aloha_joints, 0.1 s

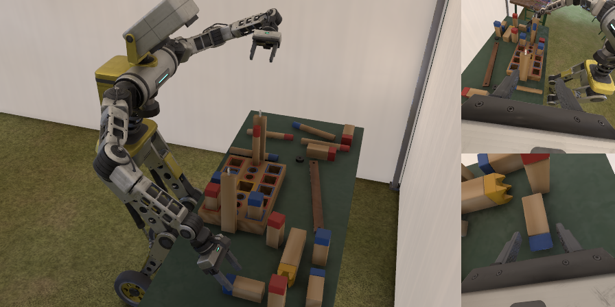R joints 84 68 -120 69 -76 19 -3, 547 -523 61, 62 -1 -79, -1 -100 0, 68. L joints 64 75 -39 87 -39 97 -65, 400 314 391, 0 -87 -50, -100 0 0, 71. Torso joints 369. Base. Camera 830 -1422 1162, -25 78 -57, 95 31 0
[1.115, 1.309, -0.682, 1.516, -0.678, 1.684, -1.131, 0.64, 1.471, 1.184, -2.088, 1.198, -1.325, 0.330, -0.058, 0.62, 0.369, 0.000, 0.000, 0.000]

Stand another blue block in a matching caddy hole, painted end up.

[1.114, 1.309, -0.682, 1.517, -0.678, 1.684, -1.131, 0.64, 1.362, 1.141, -2.040, 1.129, -1.238, 0.281, -0.146, 0.62, 0.369, 0.000, 0.000, 0.000]
